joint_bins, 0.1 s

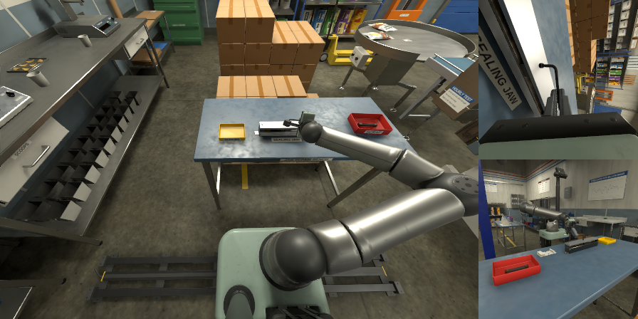R joints 80 74 86 126 38 -55 -5, 611 -173 100, 85 -19 -49, 48 -11 87, 4. Torso joints 491. Base. Camera 6 148 632, 58 -1 -81, -2 -100 0

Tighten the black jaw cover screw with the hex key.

122 129 129 130 128 108 139 0 128 128 128 128
